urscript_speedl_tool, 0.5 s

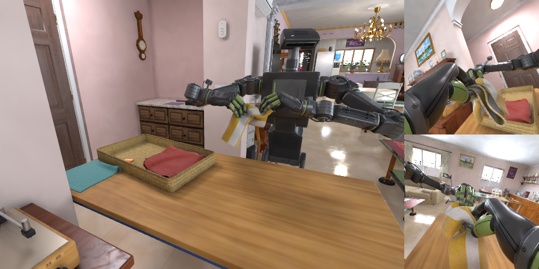R 163 169 830, 69 72 6, 60 -52 -61, 8, tips 25 35 124, 19 61 127, 4 56 126, -13 49 122, -28 50 109. L 249 152 820, -82 47 32, 52 85 9, 4, tips 14 -33 125, 22 -52 126, 4 -52 126, -12 -47 122, -28 -49 109. Base. Camera 1295, 0 31 95, 100 1 0

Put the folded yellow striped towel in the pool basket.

speedl(in_tool([-0.013, -0.019, 0.022, -0.01, 0.00, 0.00]), a=5) # right
rq_move(255) # right
set_thumb([0.000, 0.000, 0.000]) # right
set_index([0.000, 0.000, 0.000]) # right
set_middle([0.000, 0.000, 0.000]) # right
set_ring([0.000, 0.000, 0.000]) # right
set_little([0.000, 0.000, 0.000]) # right
speedl(in_tool([0.011, -0.022, 0.000, -0.31, -0.18, -0.31]), a=5) # left
rq_move(255) # left
set_thumb([0.000, 0.000, 0.000]) # left
set_index([0.000, 0.000, 0.000]) # left
set_middle([0.000, 0.000, 0.000]) # left
set_ring([0.000, 0.000, 0.000]) # left
set_little([0.000, 0.000, 0.000]) # left
set_base([0.000, 0.000, 0.000])
